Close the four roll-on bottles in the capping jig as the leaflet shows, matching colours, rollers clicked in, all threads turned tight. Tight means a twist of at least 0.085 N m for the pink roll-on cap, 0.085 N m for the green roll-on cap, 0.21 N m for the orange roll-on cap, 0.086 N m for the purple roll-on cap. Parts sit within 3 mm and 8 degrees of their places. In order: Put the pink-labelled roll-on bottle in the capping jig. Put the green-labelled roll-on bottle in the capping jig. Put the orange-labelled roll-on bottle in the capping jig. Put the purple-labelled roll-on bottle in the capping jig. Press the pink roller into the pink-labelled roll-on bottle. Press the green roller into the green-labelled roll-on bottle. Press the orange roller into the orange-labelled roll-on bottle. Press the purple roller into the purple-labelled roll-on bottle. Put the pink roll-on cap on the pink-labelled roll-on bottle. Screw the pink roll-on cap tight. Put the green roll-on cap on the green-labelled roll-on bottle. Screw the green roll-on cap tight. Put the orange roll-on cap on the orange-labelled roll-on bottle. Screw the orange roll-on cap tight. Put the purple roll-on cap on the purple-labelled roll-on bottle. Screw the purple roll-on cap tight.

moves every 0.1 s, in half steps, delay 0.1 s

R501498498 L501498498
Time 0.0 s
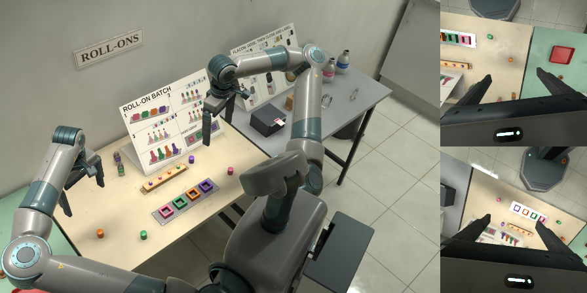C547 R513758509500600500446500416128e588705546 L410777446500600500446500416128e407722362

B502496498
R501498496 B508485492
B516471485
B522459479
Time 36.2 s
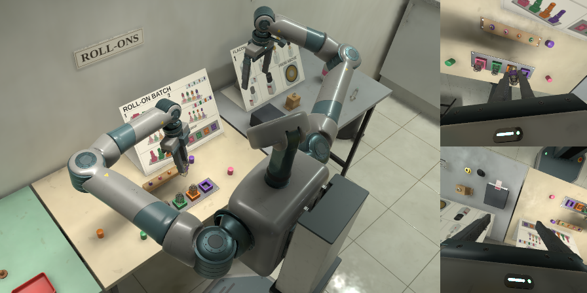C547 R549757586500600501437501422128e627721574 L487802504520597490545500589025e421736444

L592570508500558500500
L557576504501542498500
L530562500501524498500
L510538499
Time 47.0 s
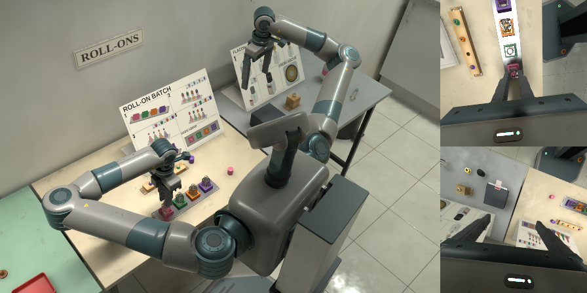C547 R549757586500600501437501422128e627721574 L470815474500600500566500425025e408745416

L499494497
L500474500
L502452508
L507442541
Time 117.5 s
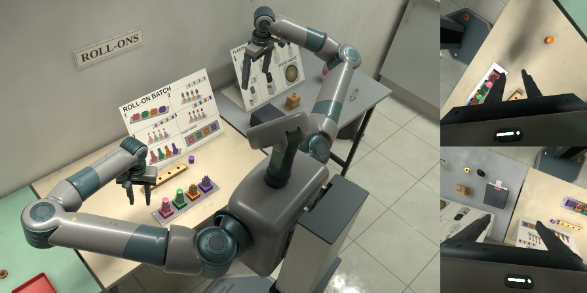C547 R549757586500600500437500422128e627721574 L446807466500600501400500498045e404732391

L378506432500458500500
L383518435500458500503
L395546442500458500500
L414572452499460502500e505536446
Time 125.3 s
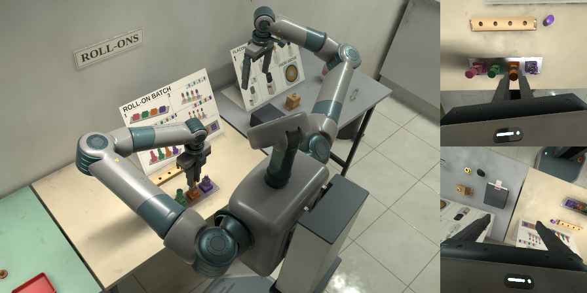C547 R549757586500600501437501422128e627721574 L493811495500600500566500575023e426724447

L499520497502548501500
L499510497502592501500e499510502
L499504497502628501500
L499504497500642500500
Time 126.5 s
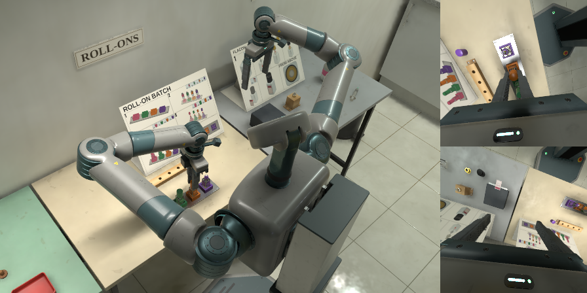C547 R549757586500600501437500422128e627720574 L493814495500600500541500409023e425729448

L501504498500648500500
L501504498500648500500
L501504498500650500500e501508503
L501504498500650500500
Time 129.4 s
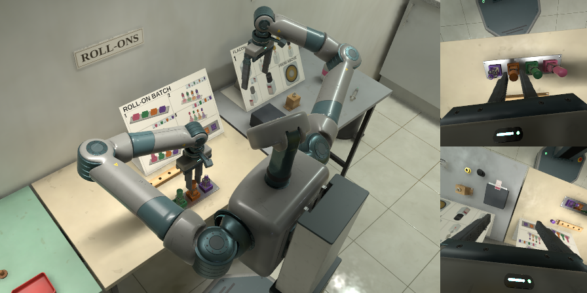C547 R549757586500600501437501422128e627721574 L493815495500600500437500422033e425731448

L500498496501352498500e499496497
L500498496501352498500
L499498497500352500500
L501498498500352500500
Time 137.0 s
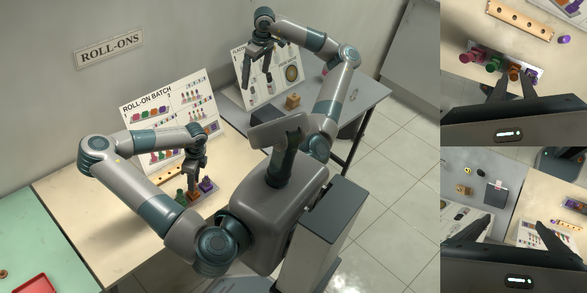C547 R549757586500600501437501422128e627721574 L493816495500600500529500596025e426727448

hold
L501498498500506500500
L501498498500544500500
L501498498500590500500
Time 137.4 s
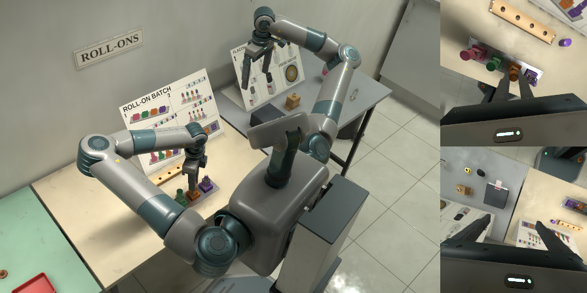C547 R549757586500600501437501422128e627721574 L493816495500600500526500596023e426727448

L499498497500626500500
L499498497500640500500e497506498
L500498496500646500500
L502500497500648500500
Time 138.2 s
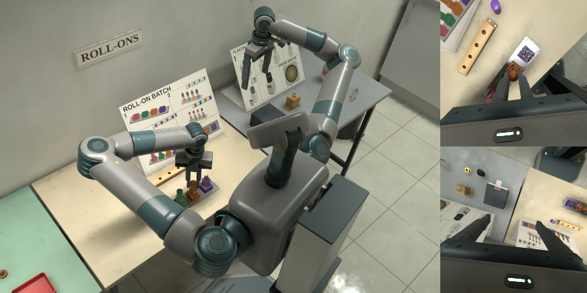C547 R549757586500600501437501422128e627721574 L493816495499600500599501486023e425729448

L500498496498648499500
L500500496498648499500
L500500496498648499500e500506500
L500500496500648500500
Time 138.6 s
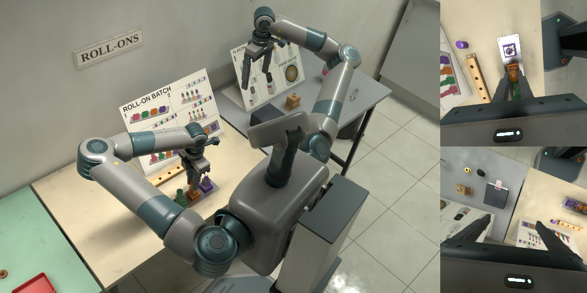C547 R549757586500600500437500422128e627720574 L493816495500600501554501416023e425730448

L500500496499648502500
L500500496499648502500
L500500496499648502500
L500500496499648502500e503504504
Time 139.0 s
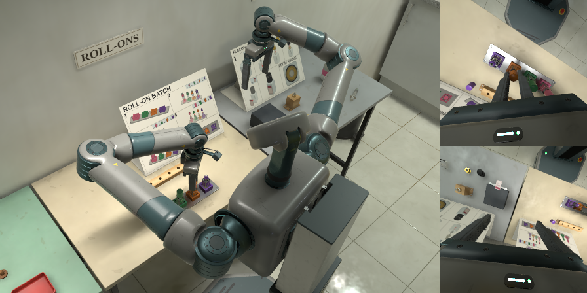C547 R549757586500600501437500422128e627721574 L493816495500600501473501404023e425731448

L500500496499648502500
L500500496499650502500
L500500496499650502500
L500500496499652502500
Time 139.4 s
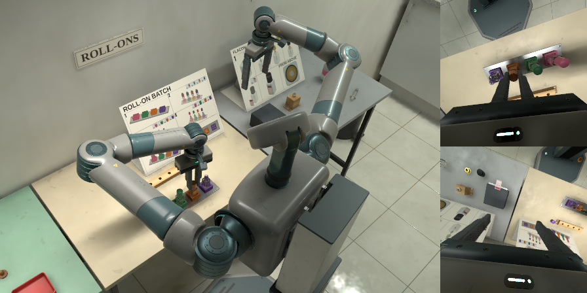C547 R549757586500600501437501422128e627721574 L493816495500600500410501456023e425732448

L499500497499648502500e501502503
L499500497500614500500
hold
hold
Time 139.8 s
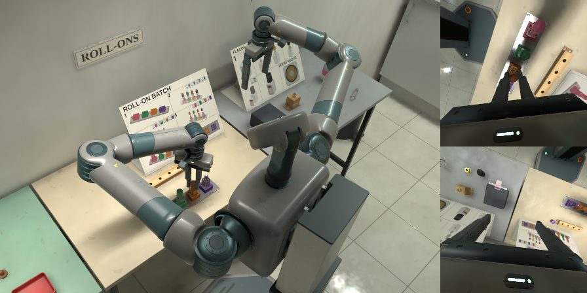C547 R549757585500600501437501422128e627721574 L493816495500600500406500534023e425733448

hold
L501500498502504501500
hold
hold
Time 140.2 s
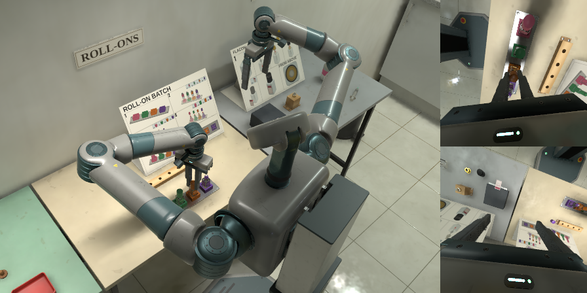C547 R549757586500600501437501422128e627721574 L493816495500600500410500545023e425733448

hold
L501500498500502500513
hold
hold
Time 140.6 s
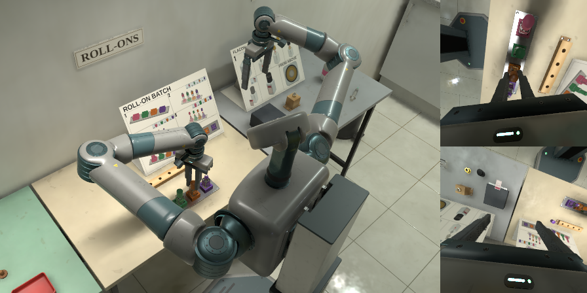C547 R549757586500600501437501422128e627721574 L493816495500600500411500545036e425733448

hold
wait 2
L499472502500494500500
L498446512500484500504
L495440550500460500500
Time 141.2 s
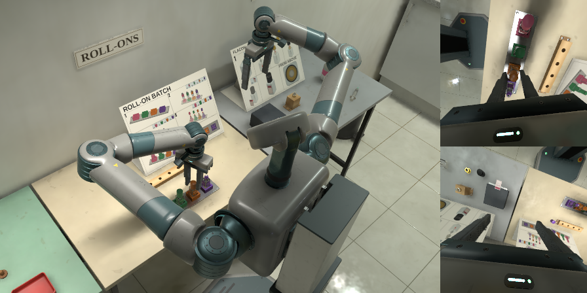C547 R549757586500600501437501422128e627721574 L493814496500600500410500544039e425732448

L495452591501436498503
L491474623500416500500
L489488638500408500504e556494563
L489500643502406501500
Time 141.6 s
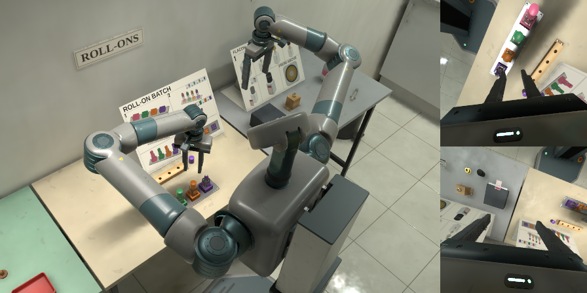C547 R549757586500600501437501422128e627721574 L492807511500600499400500510047e429728452

L489512638502406501500
L490542625503406502500
L490570604503410502500
L493582570503430502500
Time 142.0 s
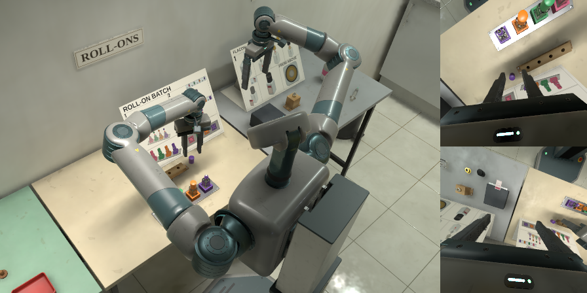C547 R549757586500600501437501422128e627721574 L490811533500600499410500457047e440729464

L496578537503454502500
L499552513504476500500
hold
L500508500
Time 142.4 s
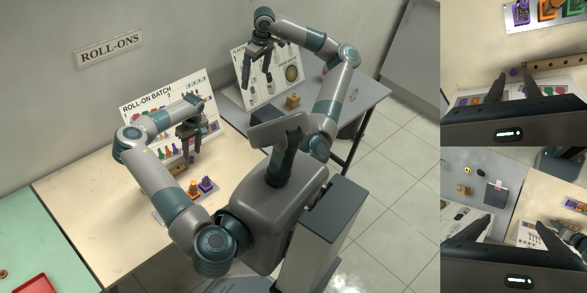C547 R549757586500600501437501422128e627720574 L490822540500600500425500434047e445737469

hold
L501500498500500500500
hold
hold
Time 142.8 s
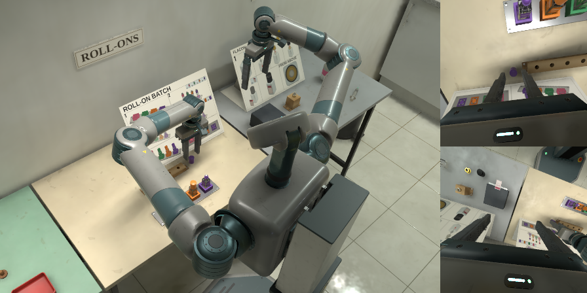C547 R549757586500600501437501422128e627720574 L490823541500600500425500434047e445738469

hold
L499516497
L501534498
L501544498
L501538498
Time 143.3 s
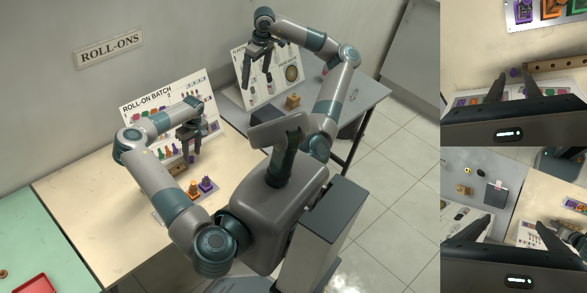C547 R549757585500600501437501422128e627720574 L490825541500600500425500434047e445740470

L499524497
hold
hold
hold
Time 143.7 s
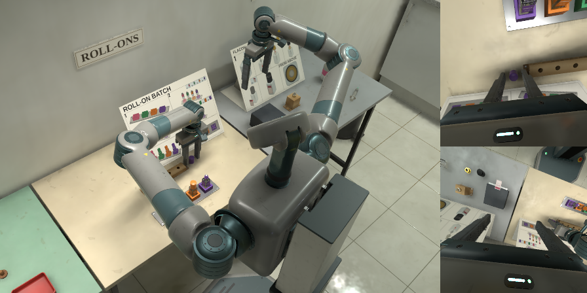C547 R549757586500600501437501422128e627720574 L490831541500600500425500434047e446743470

L501498498500500500460
L501498498500500500460
L501498498500500500471
hold
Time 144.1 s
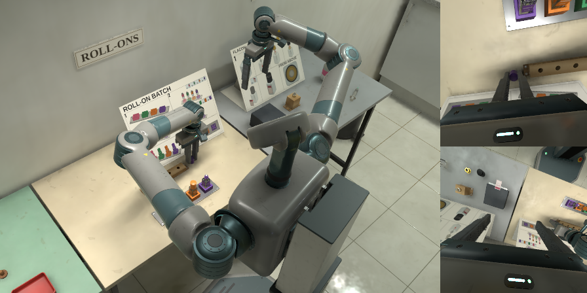C547 R549757586500600501437501422128e627720574 L490831541500600500425500434023e446743470

hold
hold
L500478496500476500500
L501458494500448500500
L505440487500414500500
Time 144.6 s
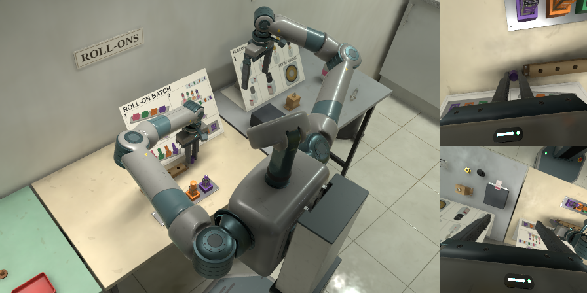C547 R549757586500600501437501422128e627721574 L490830541500600500429500429023e446743470

L510438478500388500500e495450493
L513440468500374500500e492444489
L518446460500370500500
L519454453500368500500
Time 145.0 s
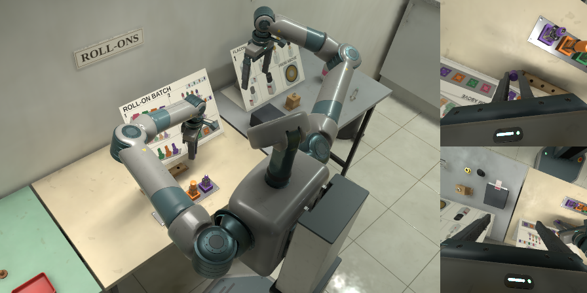C547 R549757586500600500437500422128e627721574 L491820537500600500484500401023e445735469

L521460450501368498500
L523464446501368498500
L524466445499368497500
L525470443498370499500e497450485
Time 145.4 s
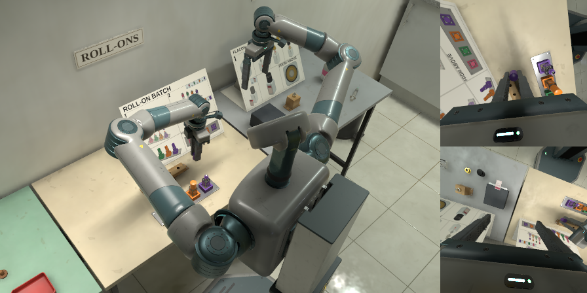C547 R549757586500600500437500422128e627720574 L495813529500600501556501417023e442726465

L526472441498368499500e500446484
L526472441498368499500e501442482
L526474441500368500500
L524474440498368499500
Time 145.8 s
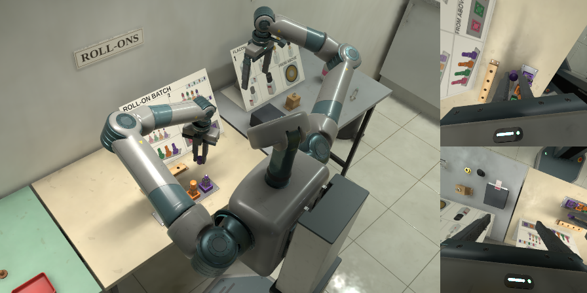C547 R549757586500600500437500422128e627721574 L499809520500600500598500479023e442717462

L527476439500370500500
L526480441500376500500
L526488441500388500500
L521498450498414499500
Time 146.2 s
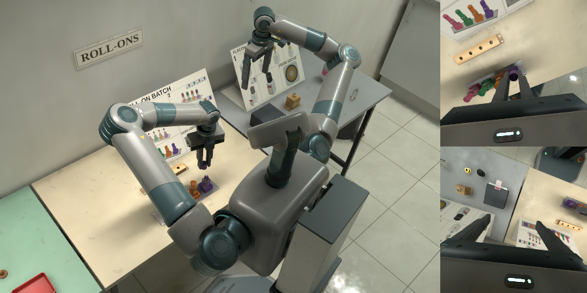C547 R549757586500600500437500422128e627720574 L503805511499600501587500550023e443707459

L514508467499448497500
L505512482
L502510492500492500500
L499506497
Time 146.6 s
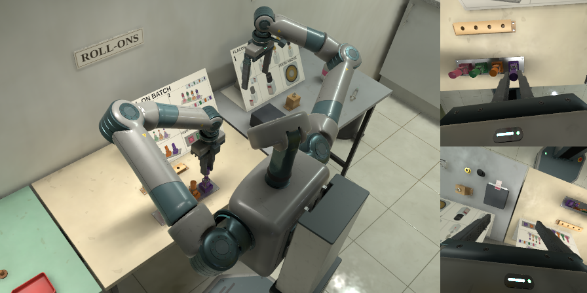C547 R549757586500600501437500422128e627720574 L505807506500600500568500573023e444703458

hold
hold
hold
hold
L501508498
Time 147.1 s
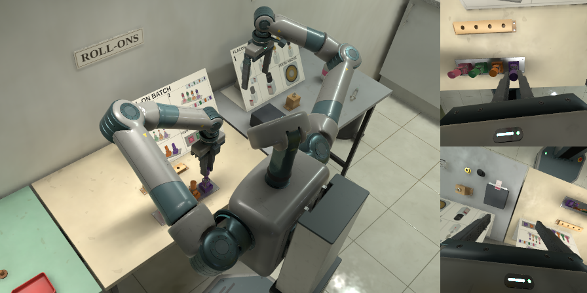C547 R549757586500600501437501422128e627720574 L505807506500600500568500574023e445703459

L503516499
L503526499
L501528498e505516512
L501528498e503516511
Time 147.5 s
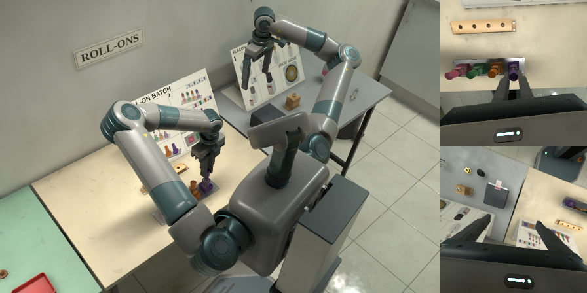C547 R549757586500600501437501422128e627720574 L505810506500600500568500574023e445705460

L499526497500508500500e501516510
L499518497500548500500e494522506
L499510497500592500500
L501504498500626500500
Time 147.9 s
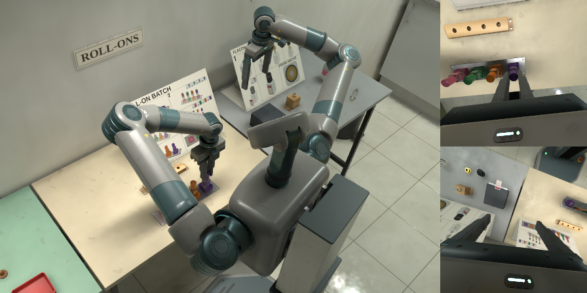C547 R549757585500600501437501422128e627720574 L505814506500600500577500564023e445707461

L501504498500642500500
L501504498500648500500
L502504497501648498500e484536500
L500504496501648498500
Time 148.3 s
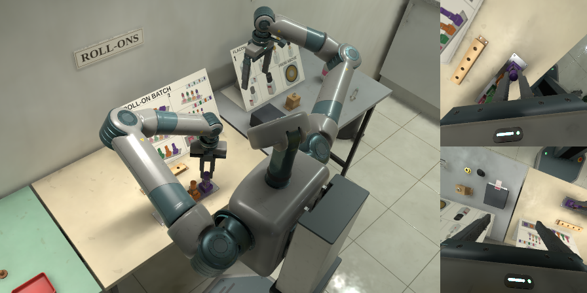C547 R549757586500600501437501422128e627721574 L505814506499600500599500490023e442712461

L500504496500650500500
L502504497500650500500
L502504497500650500500e490530501
L500504496500648500500
